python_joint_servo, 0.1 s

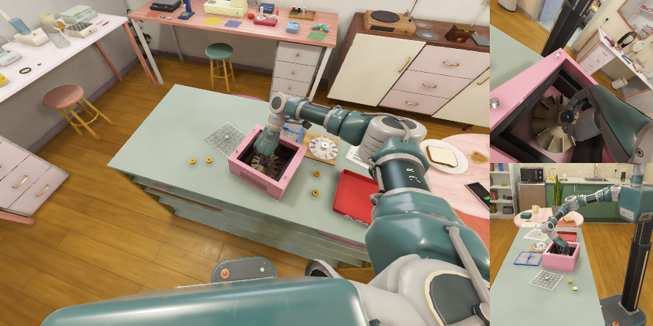R joints 71 35 -91 69 113 -87 -117, 505 -131 66, 2 2 -100, -83 55 -1, 21, tips 15 27 125, 24 64 125, 6 62 125, -10 43 56, -22 42 51. Torso joints 760. Base. Head -5 58. Camera 125 -10 667, 52 -4 -85, -9 -100 0
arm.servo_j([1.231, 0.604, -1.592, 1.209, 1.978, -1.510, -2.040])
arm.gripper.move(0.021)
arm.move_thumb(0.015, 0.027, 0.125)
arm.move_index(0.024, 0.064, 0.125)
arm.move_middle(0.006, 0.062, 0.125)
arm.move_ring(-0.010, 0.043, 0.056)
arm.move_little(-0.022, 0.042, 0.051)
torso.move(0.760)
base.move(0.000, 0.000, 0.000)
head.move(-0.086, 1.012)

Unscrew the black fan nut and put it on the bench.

arm.servo_j([1.275, 0.485, -1.670, 1.156, 1.862, -1.712, -2.397])
arm.gripper.move(0.006)
arm.move_thumb(0.018, 0.042, 0.121)
arm.move_index(0.023, 0.059, 0.124)
arm.move_middle(0.006, 0.059, 0.123)
arm.move_little(-0.021, 0.041, 0.051)
head.move(-0.084, 1.009)
